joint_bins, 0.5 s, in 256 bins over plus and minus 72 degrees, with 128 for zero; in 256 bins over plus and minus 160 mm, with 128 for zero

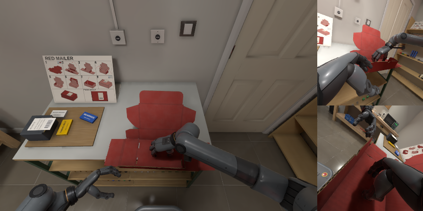R joints 16 38 -56 110 54 -53 -33, 394 -18 819, 0 0 -100, 8 100 0, 52, tips 17 13 123, 27 82 125, 6 81 125, -16 82 121. L joints -45 38 -2 117 119 -48 -47, 249 184 865, -6 -84 -54, -95 21 -23, 58, tips 17 -8 124, 27 -82 125, 6 -83 125, -16 -81 121. Torso joints 765. Base. Head 0 50. Camera 124 0 1516, 65 0 -76, 0 -100 0

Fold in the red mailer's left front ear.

128 128 128 128 128 128 128 155 128 127 129 128 128 128 128 129 128 128 128 128 141 119 124 112 129 118 110 124 128 125 128 128 131 128 128 130 128 128 128 128 128 128 128 128 128 128
